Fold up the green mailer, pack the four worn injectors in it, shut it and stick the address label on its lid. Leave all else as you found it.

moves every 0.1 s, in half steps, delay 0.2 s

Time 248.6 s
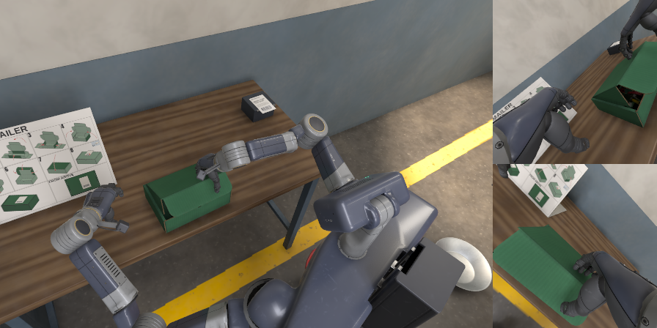C549 R490728425503600497434504575070t515504625i521589625m504589625r488590622l473588609e571688451 L425722391508593535502535406070t515496624i521411625m504411625r487410622l472408608e462727302

R494512508508498508500i500501501
R494514510511500510500
R493520514511500510500
R489524519508500508500t501504500i500498500m500499500r500495500l500498500e503506503
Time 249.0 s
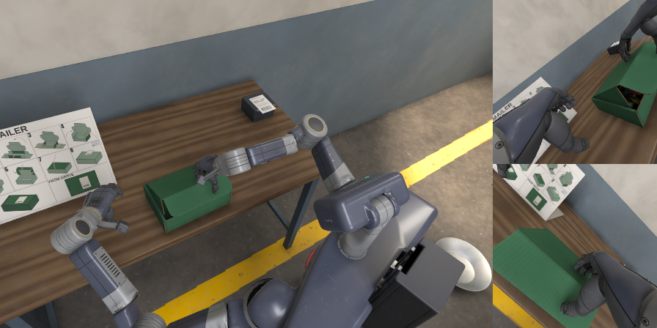C549 R488731426497600503434496575072t515503624i521590626m504589625r488590622l473588609e572689451 L425723391508593535502535406070t515496624i521411625m504411625r487410622l472408608e462727302

R486524526505500505500t501509500i500496499m500498500
R488526524505500503500i500497500r500495500
R494530516505500505500t501511501
R500532508508500508500t501509501
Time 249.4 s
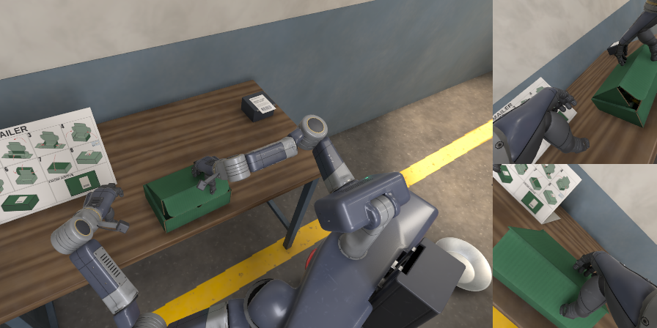C549 R485735430492599509434488574072t514501624i521588625m504589625r488586622l473586609e572691452 L425722391508593535502535406070t515496624i521411625m504411625r487410622l472408608e462727303

R506532500514502513500
R507526496511502512500i500499500
Rt501509500
hold
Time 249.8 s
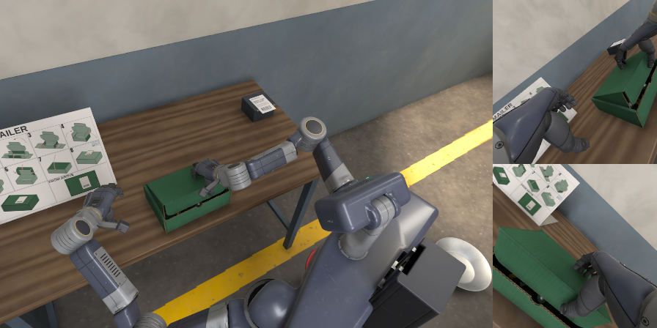C549 R485741431484597518436476573071t514503624i521588626m504589625r488584622l473586609e572693452 L425722391508593535502535406070t515496624i521411625m504411625r487410622l472408608e462727303

Rm500498500
hold
Rt501507500
Rt501506501i500499500m500499501
Rt501504501i500501500 L503500503
Rt501503501
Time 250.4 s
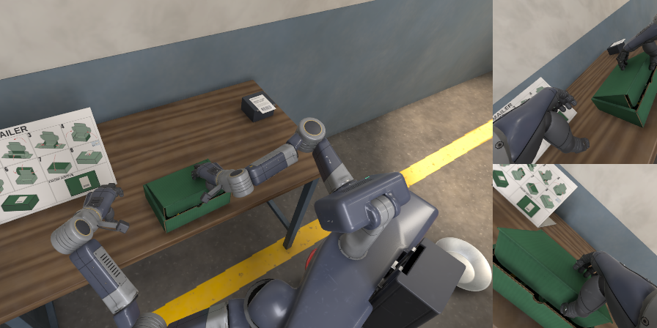C549 R485742431483597519436474572071t514503624i521589625m504589625r488584622l473586609e572693452 L425722391508593535502535406070t515496624i521411625m504411625r487410622l472408608e462727303

Rt501506500
Rt501511500i500498500m500498500
R501504504500500498500
R502504501t501508501m500499500
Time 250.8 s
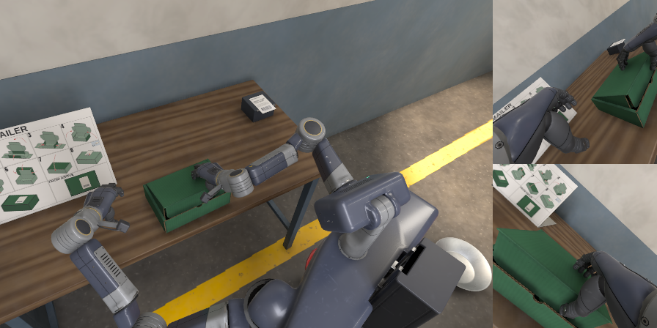C549 R485742431483597519436474572074t514501624i521589625m504590625r488584622l473586609e572693452 L425723391508593535502535406070t515496624i521411625m504411625r487410622l472408608e462727303

R510500491497500497500t500501500i500500501
R518494481495502495500t500497500i500501500m500501500r500501500l500501500e500492498
R522492474492502494500m500499500e500488498
R525494469492500492500t500499500m500498500
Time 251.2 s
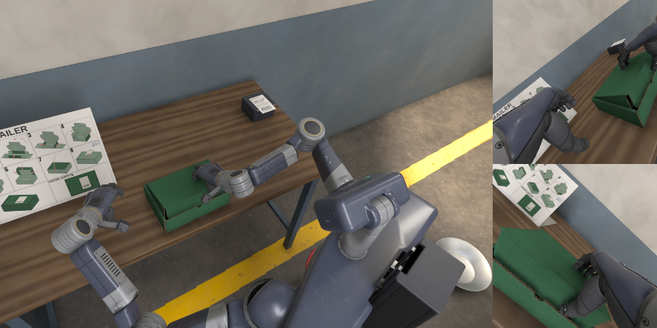C549 R487741429484597518436476573076t515501624i521592626m504592625r488585622l473587609e572693452 L425723391509593535502534406070t515496624i521411625m504411625r487410622l472408608e462727303

R524500471487500489500t500501500
R518508475484500488500
R515516480484500486500i500497500m500496500
R514522482484498488500
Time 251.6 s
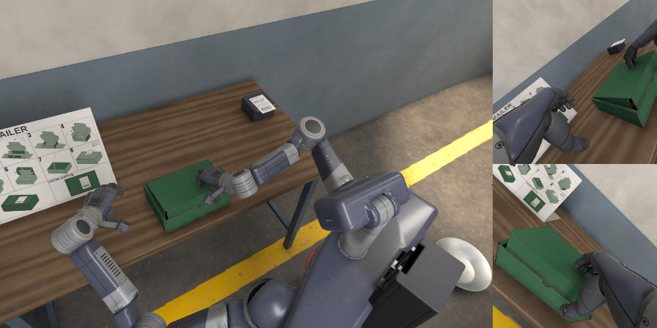C549 R491741423491599510435486575077t515501624i521591625m504593625r488585622l473587609e571692452 L425723391508593535502535406070t515496624i521411625m504411625r487410622l472408608e462727303

R511524487487500491500i500499500m500495500
R510524489492500492500
R506516492495500495500m500496500
hold
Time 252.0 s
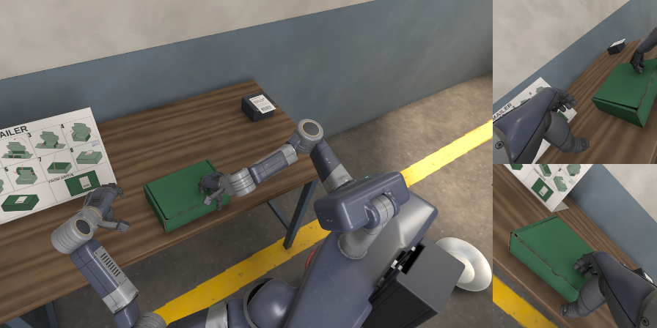C549 R493747419499600501434498575074t515501624i521590625m504590625r488585622l473587609e570696452 L425723391508593535502535406070t515496624i521411625m504411625r487410622l472408608e462727303

hold
R504472501t500505500i500495500m501494501r500496500l500495500e503480497
R504438501t500513500i500487500m501487500r500488500l500487500
R506414509m500488500r500488500
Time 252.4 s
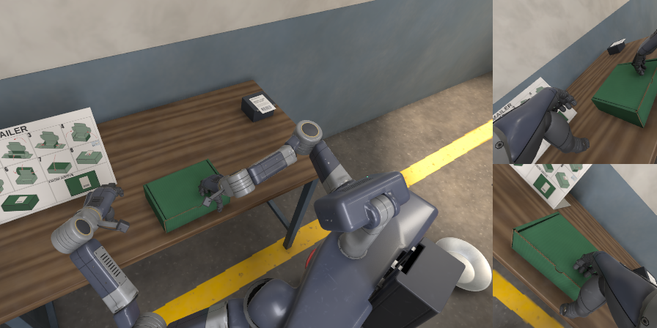C549 R494745419500600500434500575071t515502624i521589625m504587625r488585622l473586609e570694452 L425723391508593535502534406070t515496624i521411625m504411625r487410622l472408608e462727303

R513410519502500501500t500512500i500488500m500488500r500495500l499495500e521460501
R528430546507502504500t500511500i500495500m500495500r500497500l499498500e545468513
R544460573510502508500t500504500i500495500m500496500r500498500l500499500e571484527
R552484588513502509500t500503500e585500532
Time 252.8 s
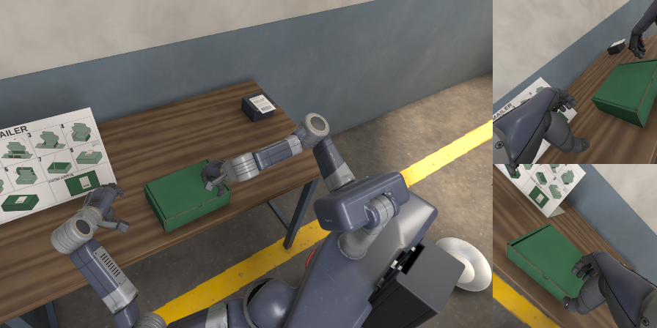C549 R496727424498600503435497576042t515517624i521574625m504573625r488575622l472576609e576686452 L425723391508593535502535406070t515496624i521411625m504411625r487410622l472408608e462727303

R552498590513504511500t500501500i500499500m500499500e590510530
R554506587513504509500t501509498i500496499m500497499e586534529
R554504587513502509500t500503500i500499500m500499500e583552526
R552504588513502511500t501508499i500495500m500498500e587546517
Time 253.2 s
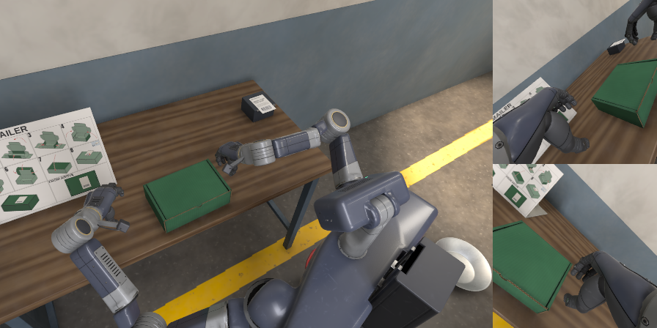C549 R507726444491599513437485576036t515521624i521572625m504572625r488572622l473575609e596689459 L425723391508593535502535406070t515496624i521411625m504411625r487410622l472408608e462727303

R552504588513504509500t500497501i500502501m500501501e589532508
R554504587513504509500e589528500
R552504588513504511500i500503500e587532494
R552506588513502511500m500501500e583530487
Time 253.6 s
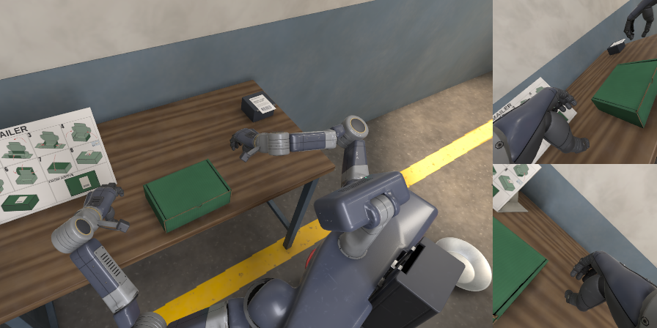C549 R518727465484596522440473575032t515523624i521571626m504571625r488572622l473575609e616697461 L425723391508593535502535406070t515496624i521411625m504411625r487410622l472408608e462727303

R552506588513502509500 L502498500
R554506587513504509500
R554504587513504509500e564534477
R551504586513504511500e558532475 Le499498502
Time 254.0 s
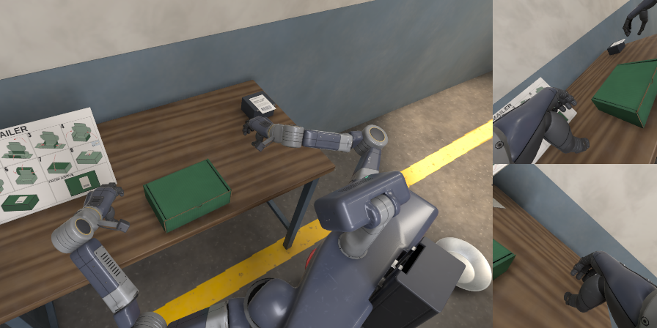C549 R529728485478592532444461573035t515522624i521572625m504572625r488572622l473575609e634705458 L425723391508593535502535406070t515496624i521411625m504411625r487410622l472408608e462727303

R551504586513504511500e545534476
R552506588513502509500e542534477
R552506588515502509500e533534477 Le498498500
R551504586513504511500e524532481
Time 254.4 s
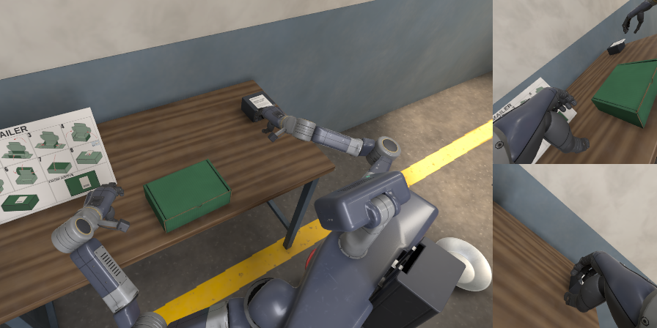C549 R540729505472587541449450570035t515522624i521572625m504572625r488572622l473575609e645712452 L425723391508593535502534406070t515496624i521411625m504411625r487410622l472408608e462727303

R551504586513504511500e520530482
R552506588513504511500e515528486
R551504584513504509500e506518492
R544504573512502507500e503516495
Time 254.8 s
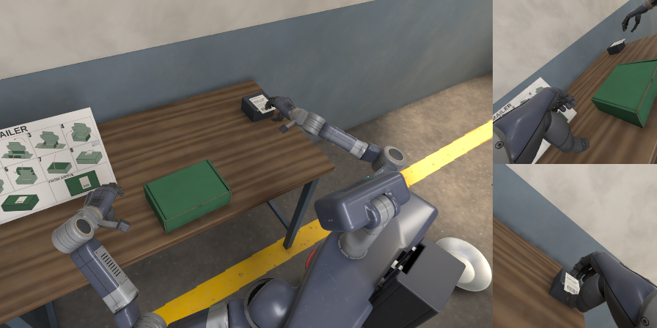C549 R551730526466580550455440566035t515522624i521572625m504572625r488572622l473575609e651718448 L425722391508593535502534406070t515496624i521411625m504411625r487410622l472408608e462726302

R536504559510502508500e496510501
R521500532
hold
hold
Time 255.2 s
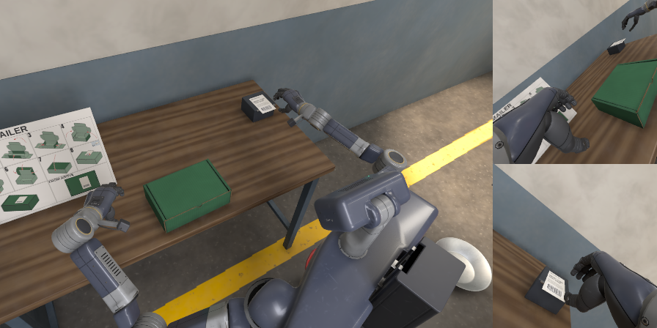C549 R559731539463575556459433563035t515522624i521572625m504572625r488572622l473575609e651719447 L425723392508594534502534406070t515496624i521411625m504411625r487410622l472408608e462726302

hold
hold
hold
R498518500510500506500
R495540505517500510500
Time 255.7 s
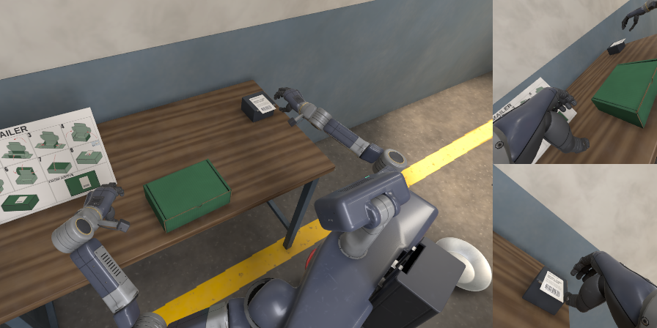C549 R559731539464575556459433562035t515522624i521572625m504572625r488572622l473575609e651720447 L425723391508593535502534406070t515496624i521411625m504411625r487410622l472408608e462726302

R492556508522502515500
R490562509525502518500
R488564511525502516500
R487556514522502513500
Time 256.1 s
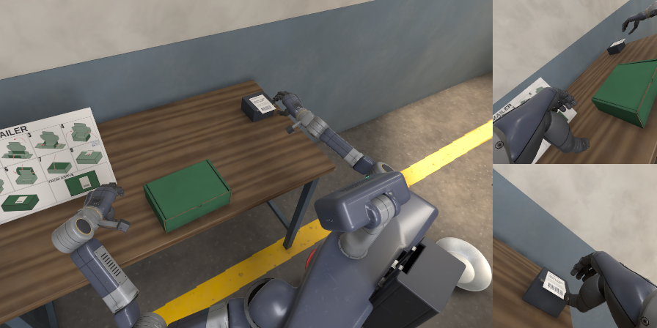C549 R557740541458563565466422553035t515522624i521572625m504572625r488572622l473575609e643748441 L425722391508593534502534406070t515496624i521411625m504411625r487410622l472408608e462726302

R487538520512500507500
R484516527505500503500
R481500530
R480498528
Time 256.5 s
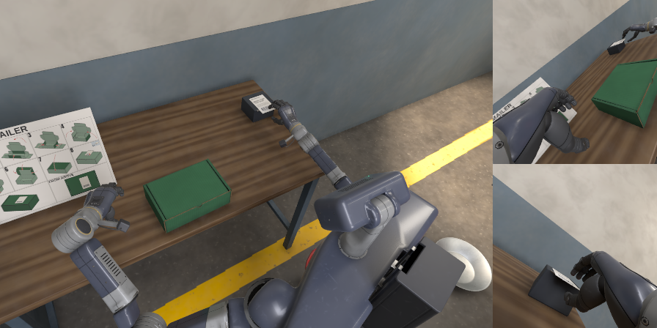C549 R553750546454551573473414543035t515522624i521572625m504572625r488572622l473575609e630760437 L425723391508593534502534406070t515496624i521411625m504411625r487410622l472408608e462726302

R488498518
hold
hold
hold
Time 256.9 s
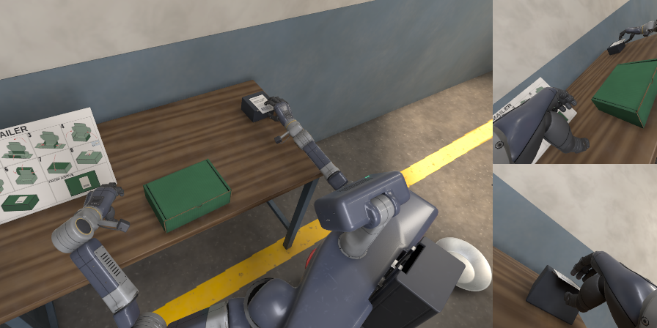C549 R550750551454550573473414542035t515522624i521572625m504572625r488572622l473575609e626758440 L425723391508593534502534406070t515496624i521411625m504411625r487410622l472408608e462726302

hold
hold
Rt500505500i500495500m500495500r500494500l500495500
hold
Rt500505500i500495500m500495500r500494500l500495500
